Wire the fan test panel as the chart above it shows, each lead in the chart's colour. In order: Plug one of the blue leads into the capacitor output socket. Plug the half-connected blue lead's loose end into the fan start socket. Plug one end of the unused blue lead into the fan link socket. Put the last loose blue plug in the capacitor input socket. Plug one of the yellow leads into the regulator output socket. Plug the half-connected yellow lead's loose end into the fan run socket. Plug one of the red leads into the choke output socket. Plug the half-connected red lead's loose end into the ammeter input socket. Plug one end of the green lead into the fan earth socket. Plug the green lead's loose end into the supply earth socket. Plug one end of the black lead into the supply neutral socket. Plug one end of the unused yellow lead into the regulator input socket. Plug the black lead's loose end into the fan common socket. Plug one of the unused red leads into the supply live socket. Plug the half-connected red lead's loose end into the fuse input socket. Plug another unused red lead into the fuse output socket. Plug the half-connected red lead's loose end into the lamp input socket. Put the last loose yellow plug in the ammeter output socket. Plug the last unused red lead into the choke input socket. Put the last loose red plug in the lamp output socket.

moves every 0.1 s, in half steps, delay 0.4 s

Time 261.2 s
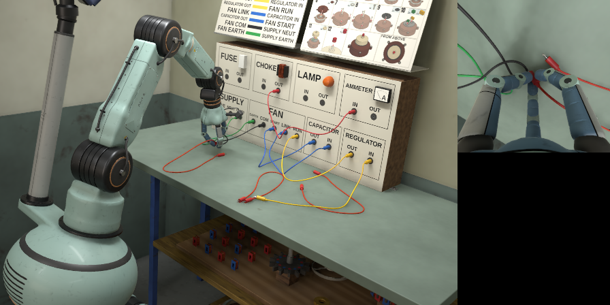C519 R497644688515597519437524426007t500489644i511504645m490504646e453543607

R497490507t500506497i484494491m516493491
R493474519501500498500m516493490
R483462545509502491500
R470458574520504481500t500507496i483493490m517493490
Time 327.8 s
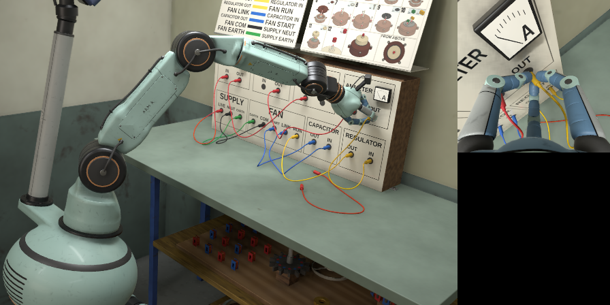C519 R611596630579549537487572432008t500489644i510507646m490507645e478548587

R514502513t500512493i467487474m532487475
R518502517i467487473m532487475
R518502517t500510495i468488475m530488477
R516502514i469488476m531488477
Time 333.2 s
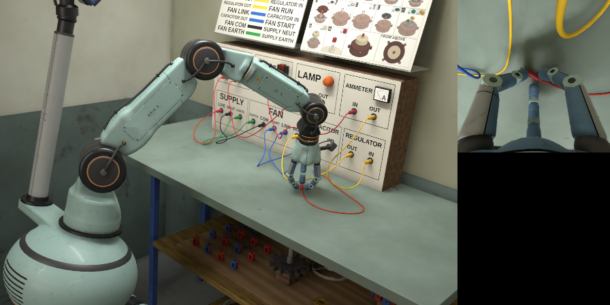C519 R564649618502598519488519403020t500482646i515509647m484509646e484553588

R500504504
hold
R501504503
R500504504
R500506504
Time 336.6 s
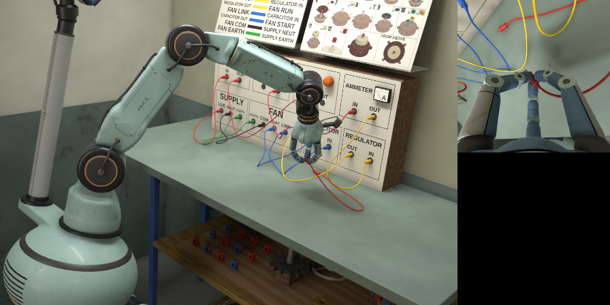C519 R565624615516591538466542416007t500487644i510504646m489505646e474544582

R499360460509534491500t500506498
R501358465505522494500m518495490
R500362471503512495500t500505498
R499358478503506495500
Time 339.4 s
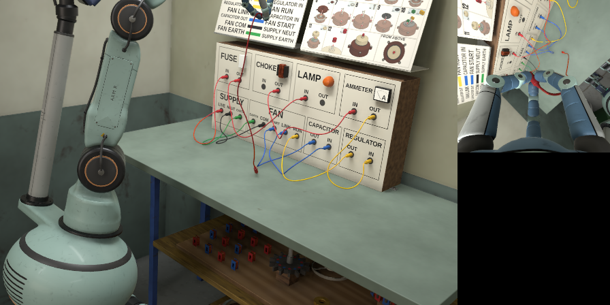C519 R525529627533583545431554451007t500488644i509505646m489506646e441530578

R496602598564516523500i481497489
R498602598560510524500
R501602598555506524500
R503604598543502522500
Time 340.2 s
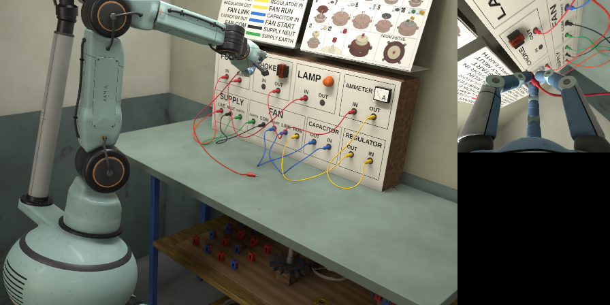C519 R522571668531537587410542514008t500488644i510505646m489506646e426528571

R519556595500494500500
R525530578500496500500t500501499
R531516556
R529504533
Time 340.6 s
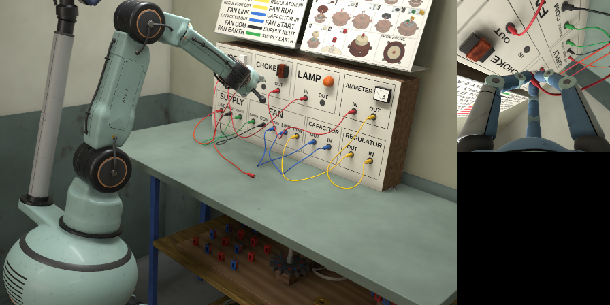C519 R522591691523530592407534512008t500488644i510505646m489506646e444532582

R517500515
R507500503
hold
hold
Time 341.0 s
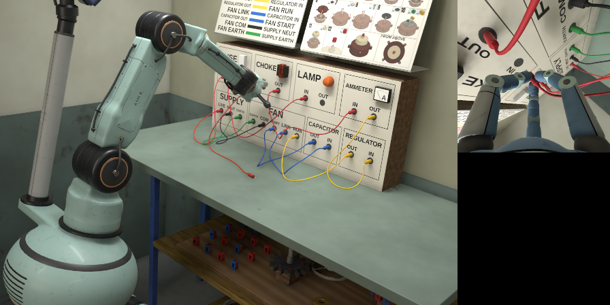C519 R527597706520531593406534509008t500487644i510505646m489506646e456539594

hold
R511500505500502500500
R517500510
R515500511500502500500t500501500
R507498508
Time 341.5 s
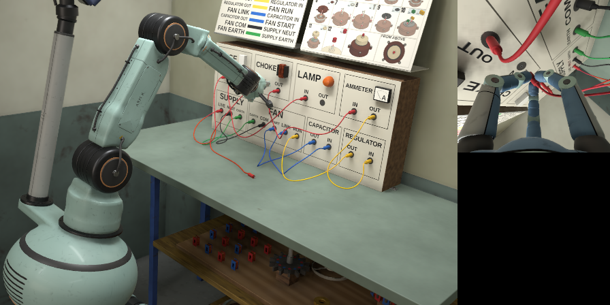C519 R529597707521530593406534510008t500487644i510505646m489506646e458540596

R501498507
R501500507
R503500508
R506500507i480496489
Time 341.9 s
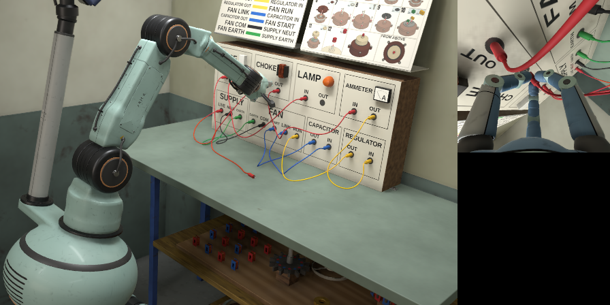C519 R531597709522531593407534511008t500487644i510505646m489506646e460541597

R509500509
R511502510
hold
hold
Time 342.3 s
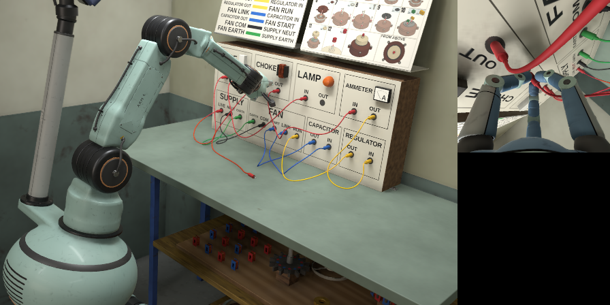C519 R531597710522530593407534511008t500488644i509506646m489507646e460542598

hold
R502502501
R497502496
R493502492
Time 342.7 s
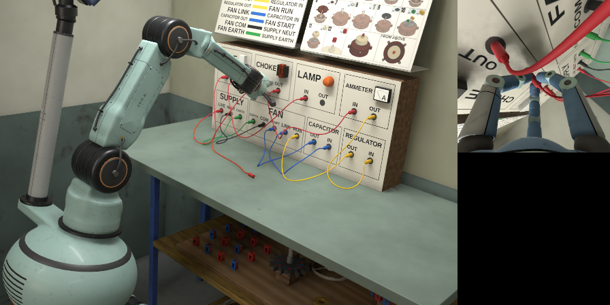C519 R532597711522530593407534511009t500489644i509508646m489509646e461542598

R489500490
hold
R496500498
Ri480494488
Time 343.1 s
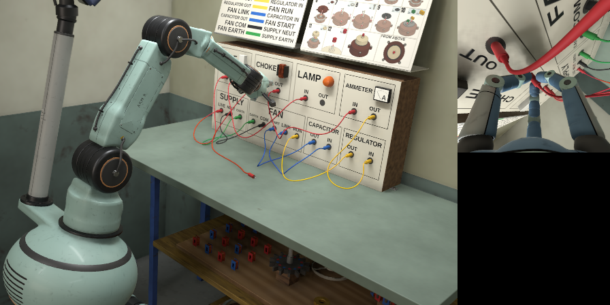C519 R532597710522530593407534511009t500487644i509507646m489508646e460542598

hold
hold
R503498499501498498500
R505498498504496497500
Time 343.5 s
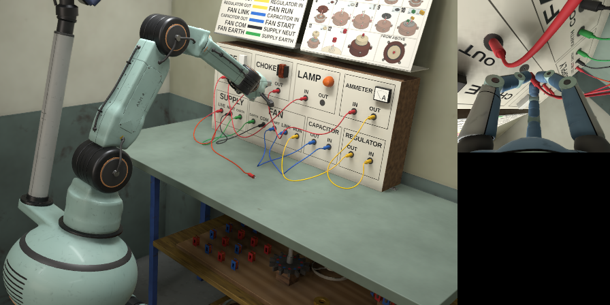C519 R530597709522530593407534511009t500487645i509507646m489507645e459541597

R506498501
R506498507
R502498510
R500500509
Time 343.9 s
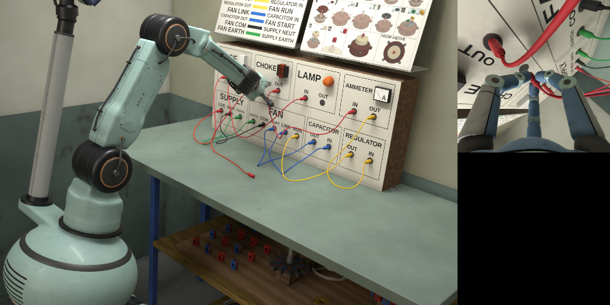C519 R530597709522530593407535510009t500487645i509506646m489507645e459541597

R502500505
R505500504
R506500505
R508500506
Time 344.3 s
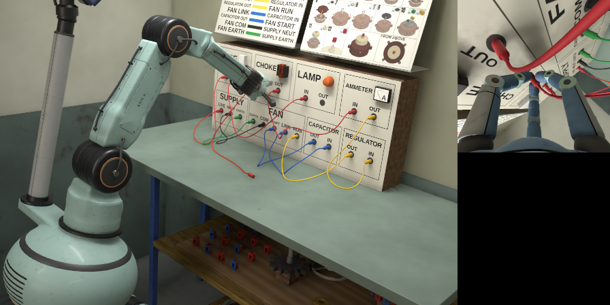C519 R531597710521529594407535510009t500487645i509506646m489507645e460542598

hold
hold
hold
R507500508t500505498i476492484m524493486
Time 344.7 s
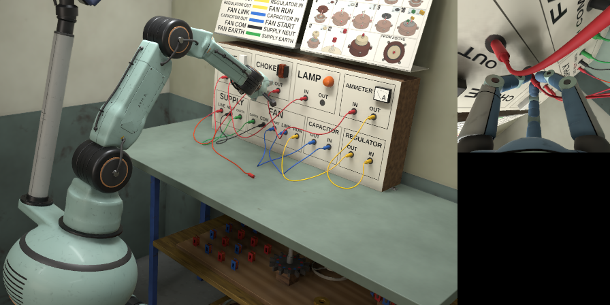C519 R532597711521529594407535510009t500487645i509506646m489507645e461542598

R514500513t500513493i468487474m532488476
R517500517t500513493i467486473m533487475
R518500517m533486474
R514500513i468486475m532487476
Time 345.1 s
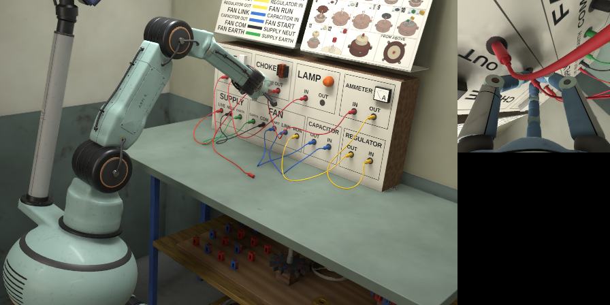C519 R532597711521529594407535510009t500487645i509506646m489507645e461543599

Rt500515491i472482477m527481478
R504500506t500514491
R497500501500500500500
R496500498
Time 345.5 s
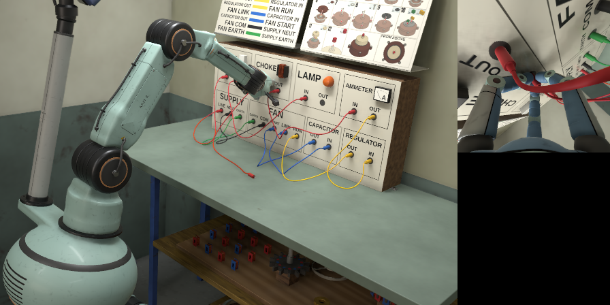C519 R534597713520529594407535509006t500491642i509507645m490508645e463544600

R496500498
Rt500516490m528485479
R498500499
hold
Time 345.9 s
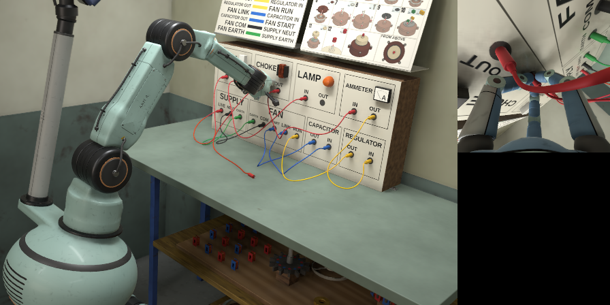C519 R534597713521529593407535510005t500491642i510506646m490507645e463544600

hold
Rt500509495i484492490m515492491
Rt500501500i499500500m501500500
Rt500498500i502501500m498501500
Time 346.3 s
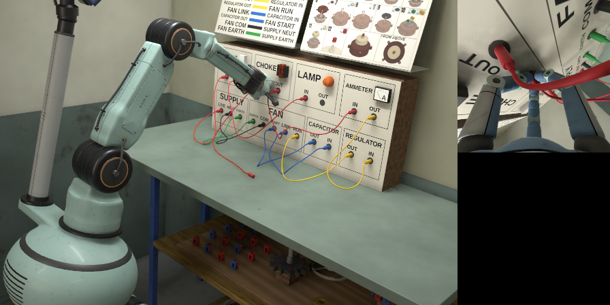C519 R534597713521529594407535510005t500490643i510505646m490506645e462543600

Rt500498500
hold
hold
Rt500499500
Ri500501500
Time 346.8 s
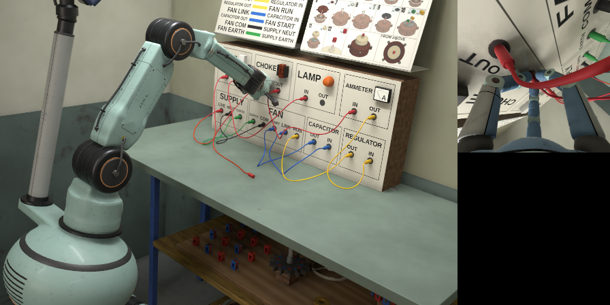C519 R533597713520529594407535510010t500488643i512506646m488507646e462543600

R498500499t500497500i502502500m498501500
R495500496t500497500
R492498485499500497500t500497500
R486494469495498491500t500499501i504502500m497502500
R482492454488492474500t500497502i504502500m497502500
R479494446478482452500t500497503i503502501m497502501
R477498445471474435500t500497502
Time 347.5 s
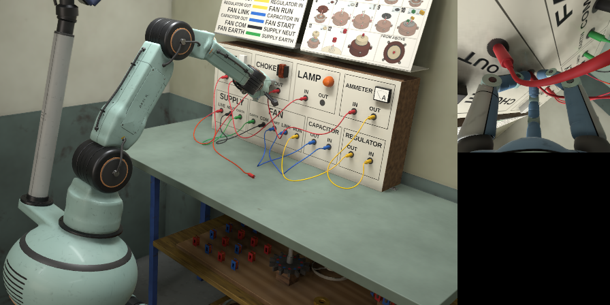C519 R533597712520529594407535509015t500485643i514507646m487508645e462543599

R480500449468470432500t500498501m498500501
R484504453469466430500t500498501i500501500
R487508456469464430500m499500500
R489508457468462432500
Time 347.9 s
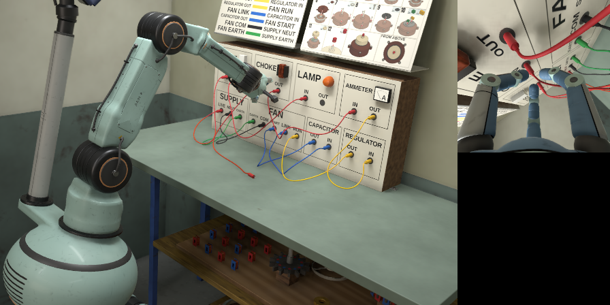C519 R529596703520533592416554499022t500482645i517509646m484510646e456538593

R490510460469460435500
R491512463469456435500t500503499i497498499m503499499
R494514466471456435500t500509496i490494495m510495495
R494512466470454437500t500504498i496497498m504498498
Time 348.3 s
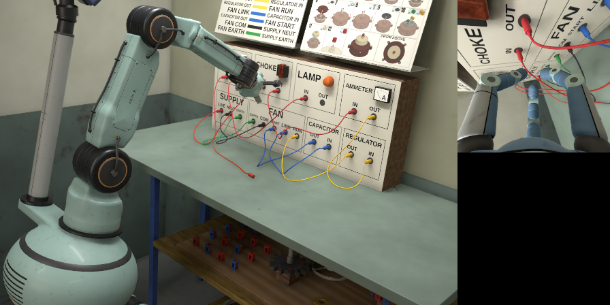C519 R525597692519544588457584467025t500479647i518510647m482510647e451535588

R496514467471452440500t500507497i491494495m509495496
R497514468470448442500t500499501i501500501m499500501
R497516468469448444500t500504499i494497498m505497498
R497516468469446444500t500495502i505504503m495503503
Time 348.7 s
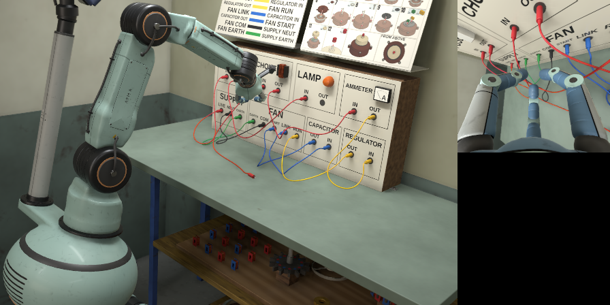C519 R523599684516555582515581443018t500483646i514508645m485509645e448533585

R497516470470442446500t500496502i506504503m494503503
R498518471470442451500
R500518471470440451500
R502518472468438454500
